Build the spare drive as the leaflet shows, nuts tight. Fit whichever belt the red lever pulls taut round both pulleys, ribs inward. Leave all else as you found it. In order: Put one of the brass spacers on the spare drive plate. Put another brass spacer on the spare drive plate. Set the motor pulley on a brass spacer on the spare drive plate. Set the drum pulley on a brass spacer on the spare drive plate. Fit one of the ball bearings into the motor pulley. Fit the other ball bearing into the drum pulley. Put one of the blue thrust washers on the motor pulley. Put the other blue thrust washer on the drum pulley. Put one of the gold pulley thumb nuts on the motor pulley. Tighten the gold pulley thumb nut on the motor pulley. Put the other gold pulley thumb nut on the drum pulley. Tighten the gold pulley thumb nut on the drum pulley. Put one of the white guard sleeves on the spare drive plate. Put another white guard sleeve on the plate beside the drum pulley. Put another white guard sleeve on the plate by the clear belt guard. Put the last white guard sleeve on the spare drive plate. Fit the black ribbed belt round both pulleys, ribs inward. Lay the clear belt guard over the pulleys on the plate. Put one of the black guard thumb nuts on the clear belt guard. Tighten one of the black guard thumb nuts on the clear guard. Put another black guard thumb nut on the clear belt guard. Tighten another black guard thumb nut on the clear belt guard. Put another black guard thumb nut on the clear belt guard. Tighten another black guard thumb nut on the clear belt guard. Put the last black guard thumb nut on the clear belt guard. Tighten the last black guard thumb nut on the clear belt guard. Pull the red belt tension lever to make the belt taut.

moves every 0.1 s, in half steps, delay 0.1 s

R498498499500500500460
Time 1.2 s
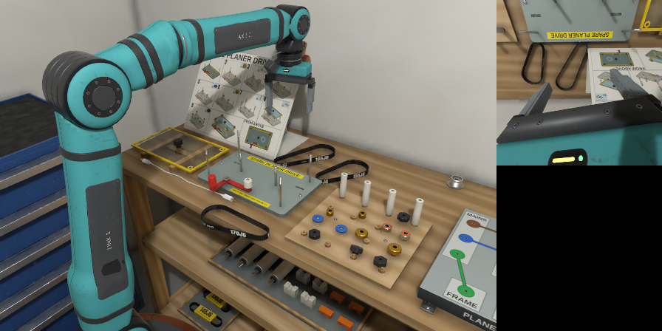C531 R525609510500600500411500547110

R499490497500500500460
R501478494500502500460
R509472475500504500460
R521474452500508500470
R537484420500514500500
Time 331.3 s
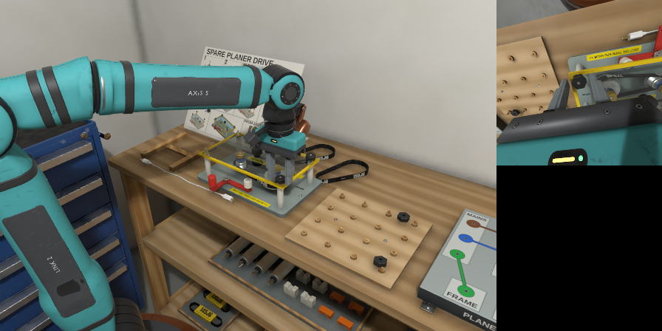C531 R514630449500600500415500552039

R498498499500346500500
R498498499500346500500
R498498499500346500500
R498498499500350500500
R498498499500386500500
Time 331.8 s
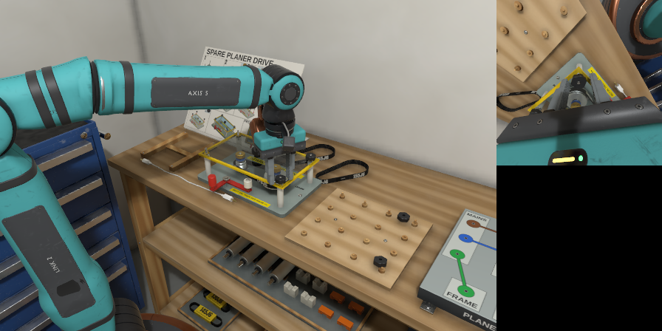C531 R514630449500600500417500445039

hold
hold
hold
R498498499500498500500
hold
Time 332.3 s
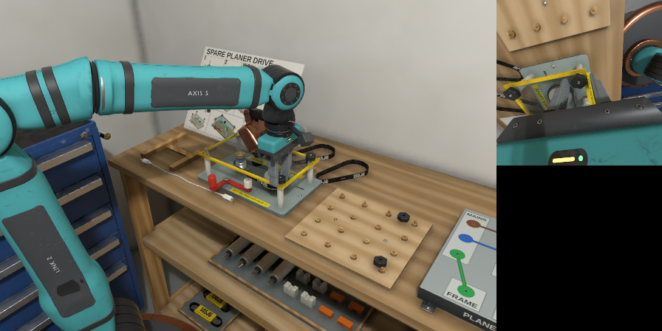C531 R514630449500600500437500423039

hold
R498496499500504500461
R498496499500514500500
R498498499500552500500
R498498499500594500500
R498498499500628500500
R498498499500642500500
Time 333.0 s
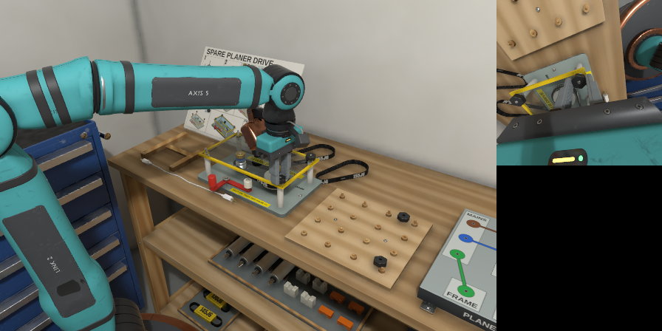C531 R514630449500600500417500444025

R498498499500648500500
R497498498500650500500
R497498498500650500500
R497498498500650500500
R497498498500650500500
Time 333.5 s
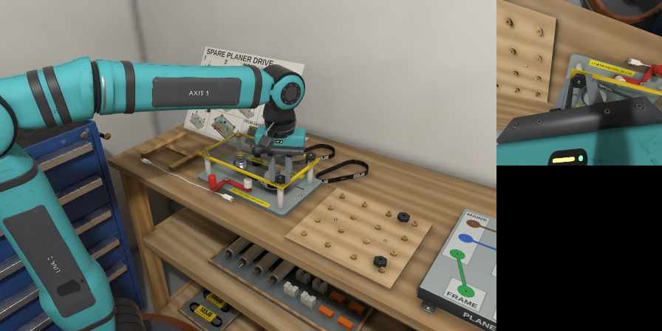C531 R514630449500600500404500530025

R497498498500650500500
R497498498500650500500
R497498498500650500500
R496498500500650500500
R496498500500650500500
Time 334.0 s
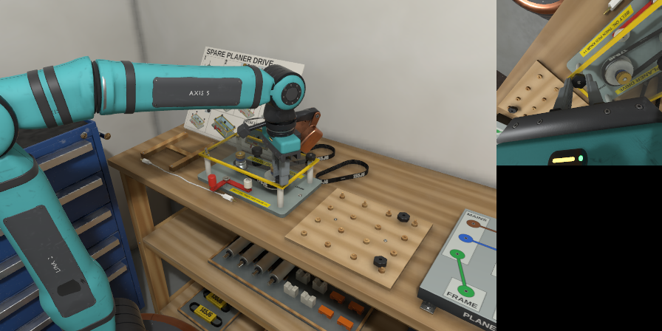C531 R515630449500600500474500596025

R496498500500650500500
R496498500500652500500
R496498500500652500500
R496498500500652500500
R497498501500654500500
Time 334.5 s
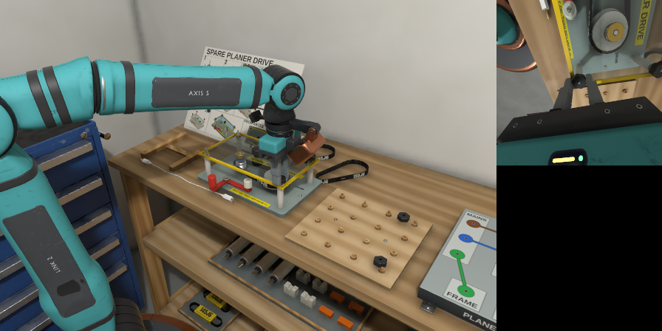C531 R514630449500600500574500567026

R498498499500640500500
R498498496500600500500
R497498498500556500500
R497498498
hold
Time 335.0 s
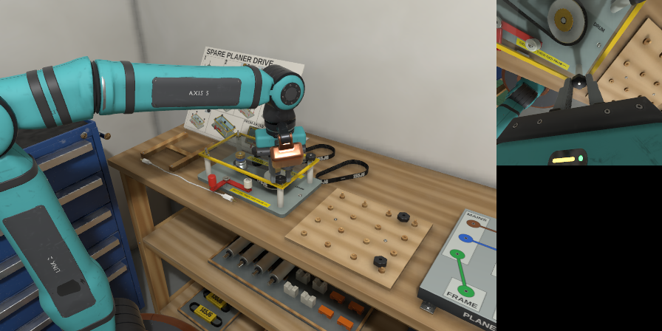C531 R514630449500600500600500501026

hold
hold
R497498498500544500500
R497498498500580500500
R497498498500584500500
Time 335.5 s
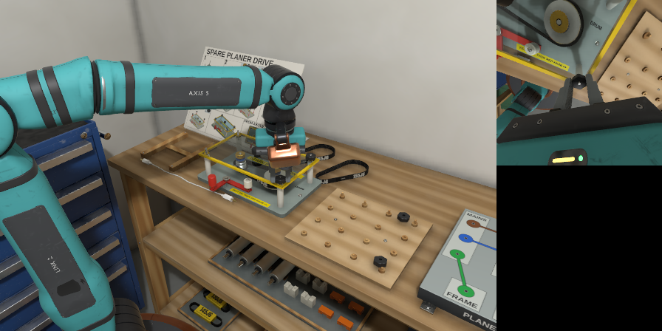C531 R514630449500600500600500492026

hold
hold
hold
hold
hold
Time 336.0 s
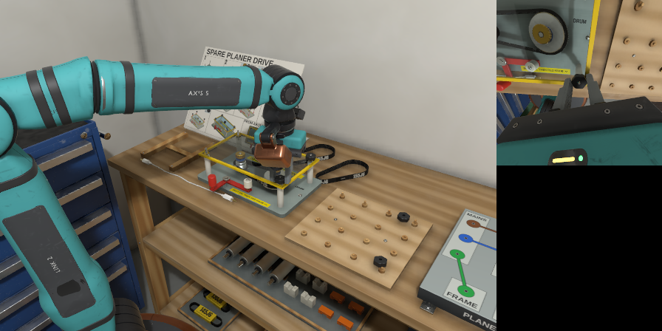C531 R514630449500600500592499462027

R497496501500502500512
R498490499
R501474498500498500500
R506458497500494500500
R525452493500480500500
R547458486501464498500
R576482479500444500500
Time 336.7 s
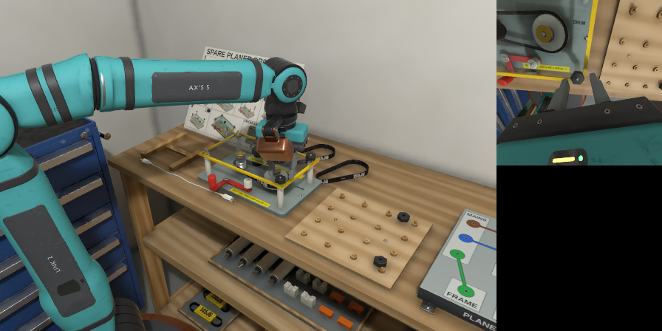C531 R517625448500600500595500469039

R597496475500428500500
R614498471500418500500
R619498469500414500500
R620498468500412500500
R620498468500412500500
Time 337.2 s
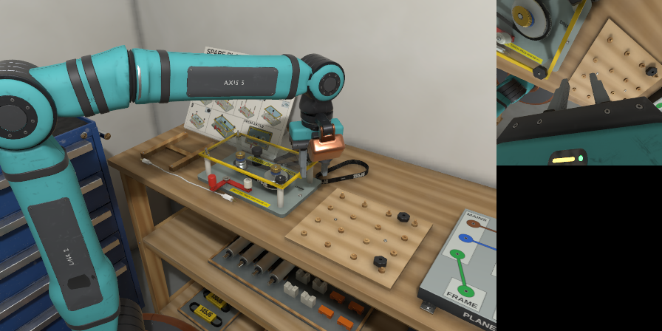C531 R536624444500600500599500515039

R620498468501410498500
R620498468499410497500
R620498468499410497500
R620498468499410497500
R620498468500410500500
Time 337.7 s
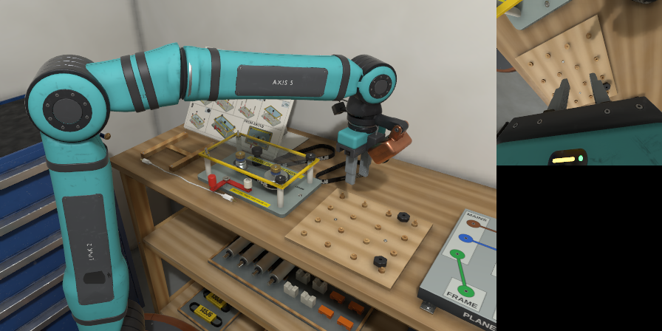C531 R560624438500600500573500568039

R617500468500412500500
R609514470501420498500
R595532476501430498500
R567560481499450497500
R539578488499468497500
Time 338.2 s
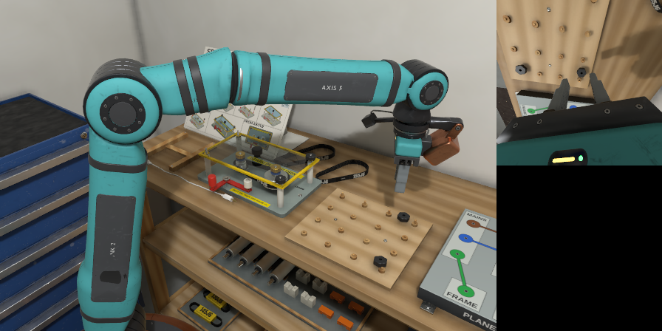C531 R583628432500600500524500597039

R517580494
R505566499
R501542498500498500500
R498520499
hold
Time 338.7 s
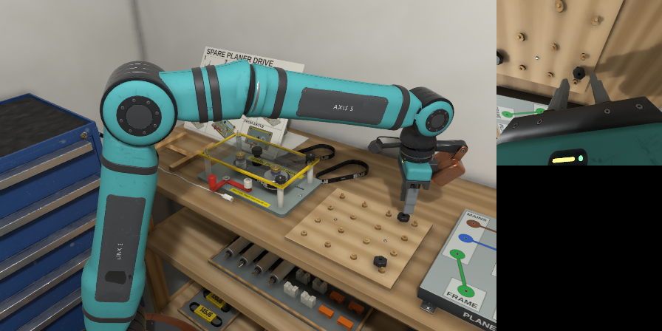C531 R586641431500600500517500599039

hold
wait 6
R496512500
R496528500500498500500
R497542501
R497542501
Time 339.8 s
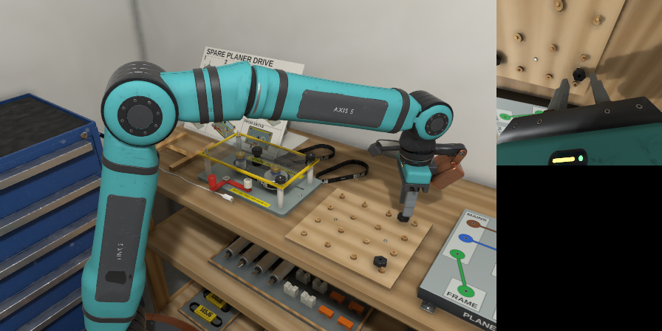C531 R585644431500600500517500599039

R498530499501498498500
hold
hold
hold
hold
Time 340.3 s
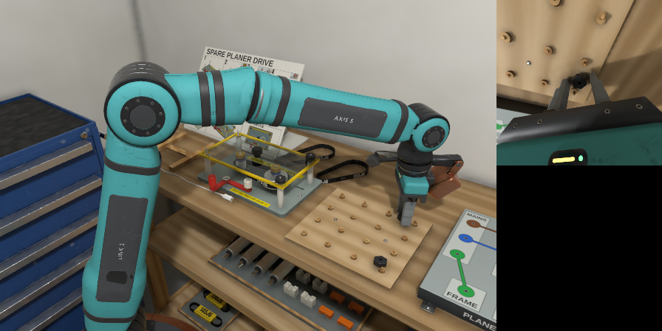C531 R585649431500600500516500599039

R497498501500500500461
hold
hold
hold
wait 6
R498480499
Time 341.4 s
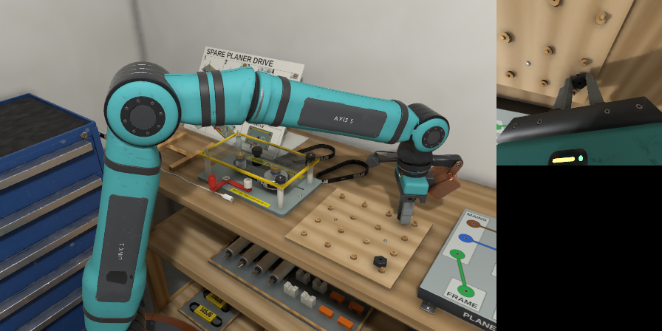C531 R585649432500600500516500599026

R498458499
R498416499
R496382500500498500500
R484356504500488500500
R467350513500474500500
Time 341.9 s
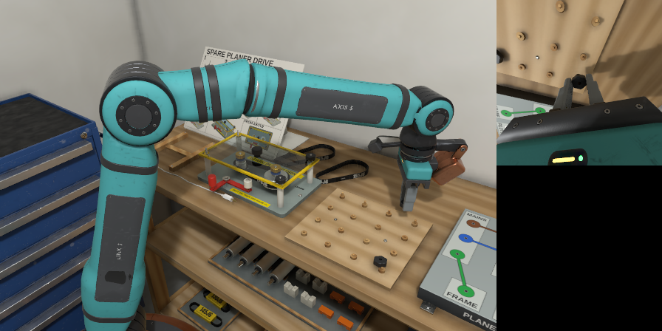C531 R585634432500600500514500599026

R443374527500448500500
R421410538500426500500
R404450546500410500500
R396474549500402500500
R392490551500400500500
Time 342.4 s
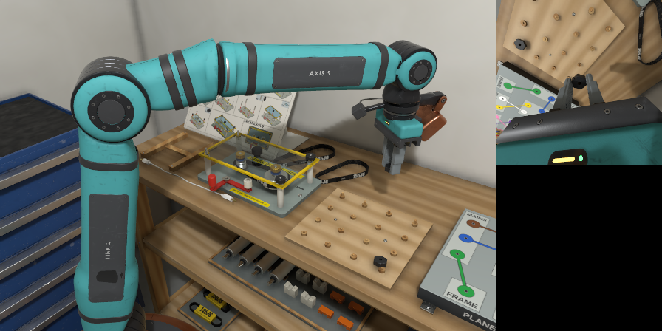C531 R571617439501600500468500595026

R392496551500398500500
R391498553500398500500
R389498552499398502500
R389498552499398502500
R392498551499396502500
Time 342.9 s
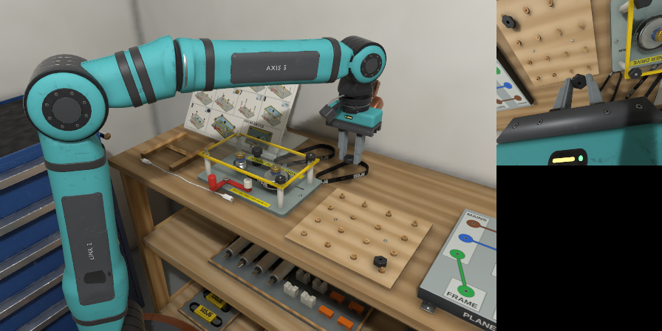C531 R550617449501600499415501553026

R392496551502396501500
R392498551502396501500
R391498553502398501500
R391498553500398500500
R391498553499398502500
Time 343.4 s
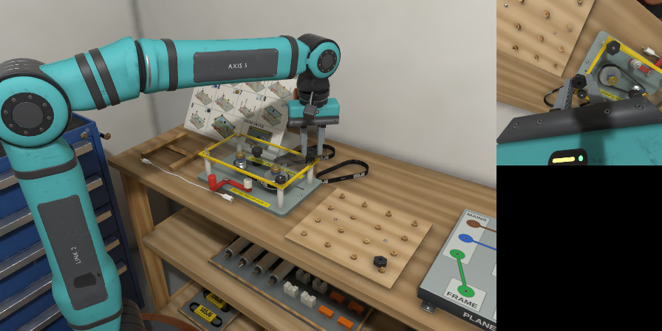C531 R530617459501600500401501486026

R392498551499396502500
R392498551499396502500
R392498551502396501500
R391496553502398501500
R391496553502398501500
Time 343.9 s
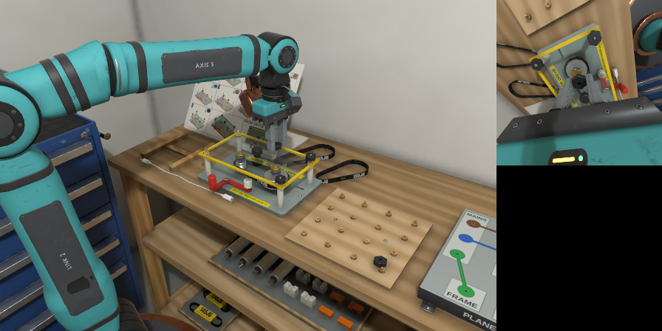C531 R511617468501600500428500430026

R391498553499398502500
R392498551499396502500
R392498551499396502500
R392498551501396503500
R392498551502398501500
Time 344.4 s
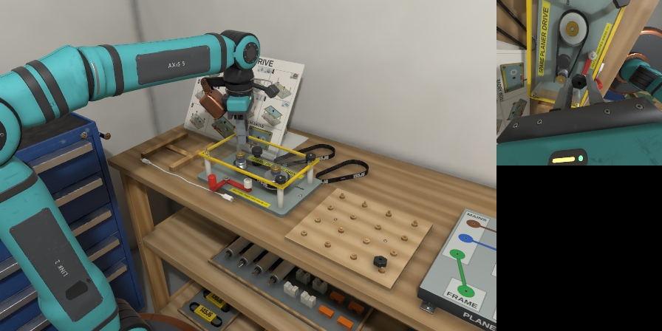C531 R490617478501600499489499401026

R392498551502398501500
R396498549500402500500
R405500545499410502500
R426510536499428502500
R447520525499450502500
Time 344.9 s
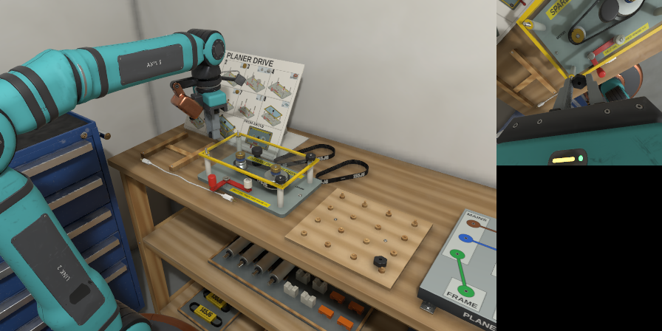C531 R471617488501600500553499415026

R469534514502470501500
R484540507
R495532501
R498518499
hold
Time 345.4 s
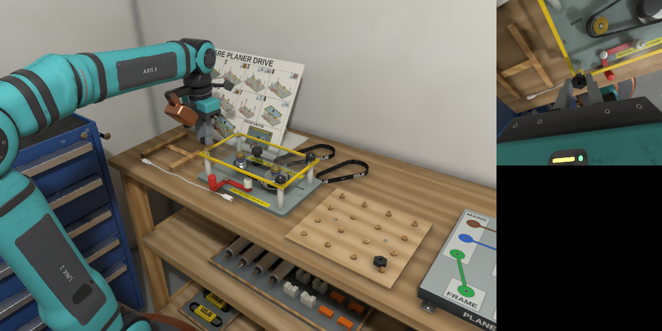C531 R465623491500600500567500426026

hold
hold
hold
hold
hold
R501498498
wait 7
R499506497
R498514496
R499518495
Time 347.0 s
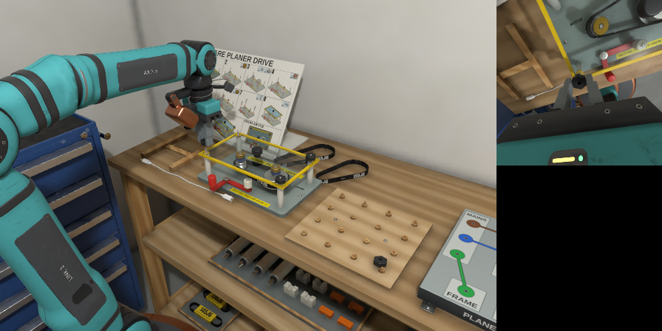C531 R466624490500600500567500426026

R498516496
hold
hold
hold
hold
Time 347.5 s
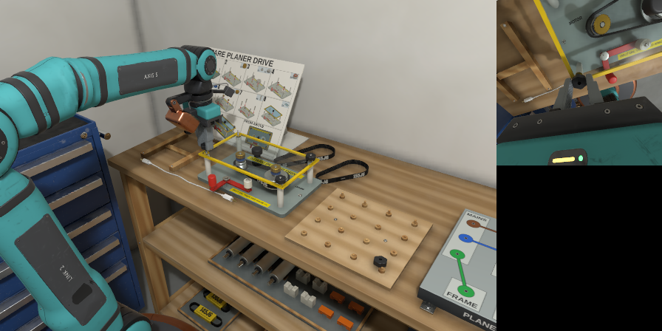C531 R465627490500600500567500426026

R499502497
R501508498
R501512498
R500514500500508500500
R498510499500546500500
R499504497500592500500
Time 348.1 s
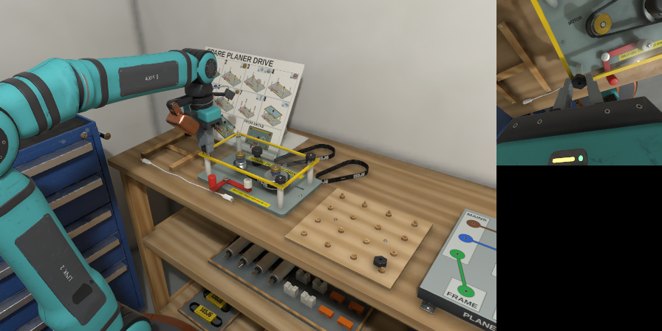C531 R466629490500600500566500424026

R499500497500628500500
R499500497500646500500
R498500496500652500500
R498500496500654500500
R498500496500656500500
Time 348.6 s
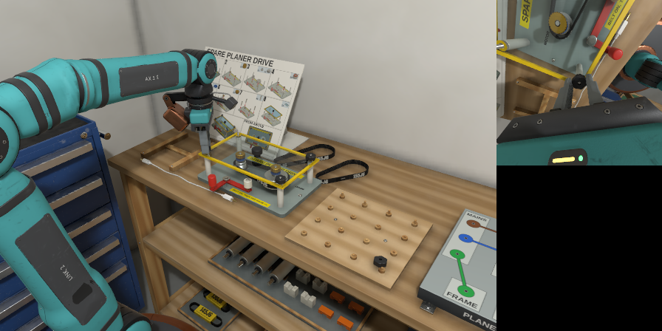C531 R466629490501600500477500403025

R497500498500656500500
R497500498500656500500
R497500498500656500500
R498500499500656500500
R498500499500656500500
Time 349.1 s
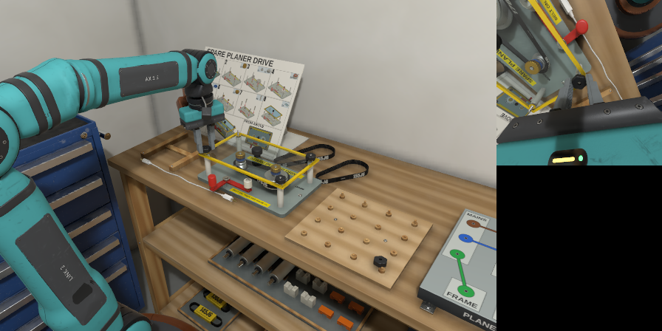C531 R465629490500600499408500461025

R498500499501656498500
R498500499501656498500
R497500501501654498500
R497500501501654498500
R498500499501654498500
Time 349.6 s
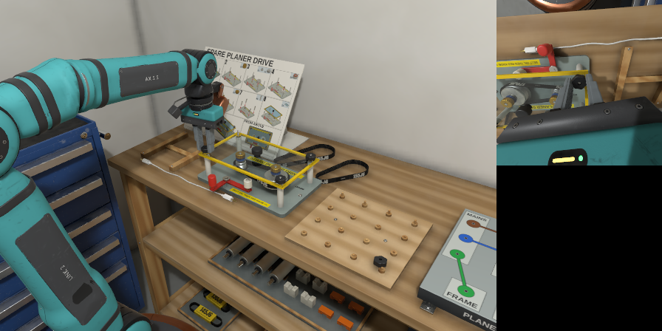C531 R465629490500600499426500567025

R500500500501656498500
R500500500501656498500
R500500500501656498500
R500500500501656498500
R500500500501656498500
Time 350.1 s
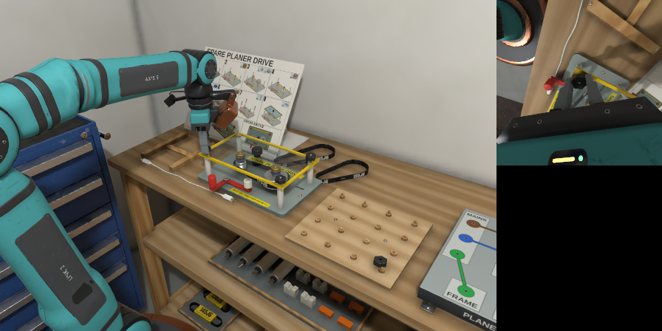C531 R465629490500600500510500600025

R500500500500656500500
R501500498500654500500
R501500498500654500500
R501500498500654500500
R501500498500654500500
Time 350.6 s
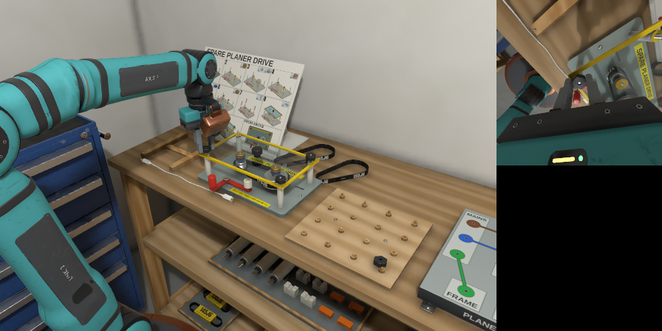C531 R465630490500600500594500533025

R501500498500624500500
R499500497500578500500
hold
hold
hold
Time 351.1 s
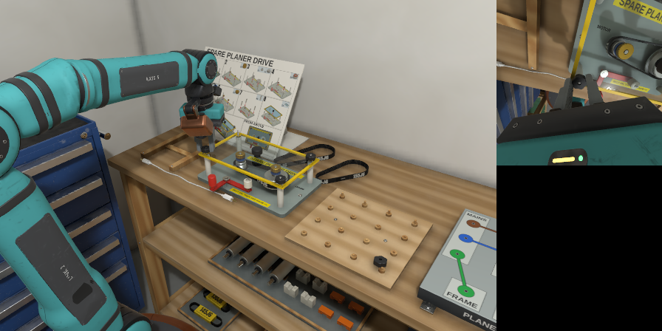C531 R465630490500600500598500480025

hold
R499500497498498499514
R499500497498486499500
R499498497498448499500
R500498500500404500500
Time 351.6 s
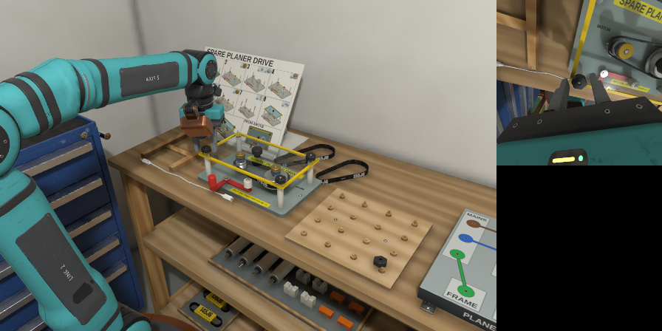C531 R465630490500600499598500482039

R500496500500370500500
R498498499500354500500
R499498497500350500500
R499498497500348500500
R499498497500346500500
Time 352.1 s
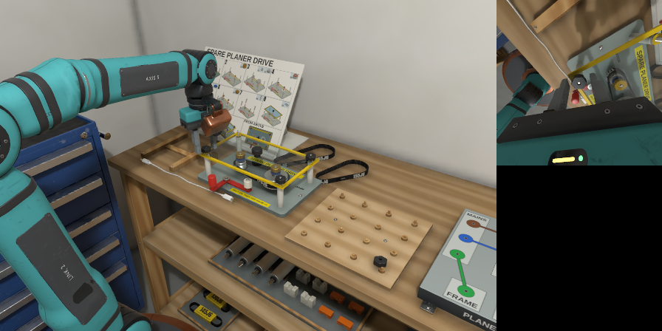C531 R465630490500600499578500563039

R498498499500346500500
R498498499500346500500
R498498499500348500500
R499498497500348500500
R499498497500348500500
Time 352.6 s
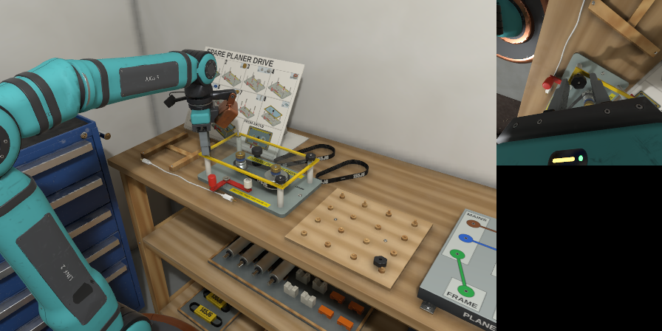C531 R465630490501600499476501597039

R499498497499346502500
R498498499499346502500
R498498499499346502500
R498498499502346501500
R499498497502346501500
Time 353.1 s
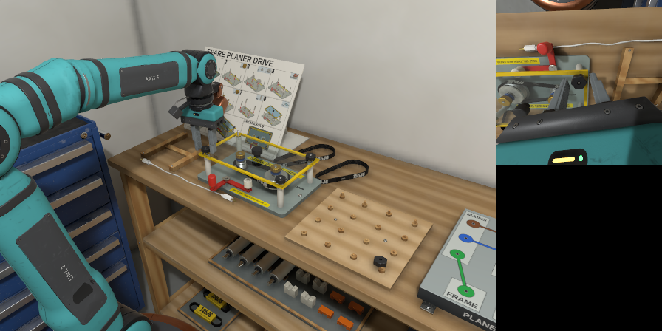C531 R465630490500600499408501539039

R499498497500348500500
R499498497500348500500
R498498499499348502500
R498496499499346502500
R501496498499346502500
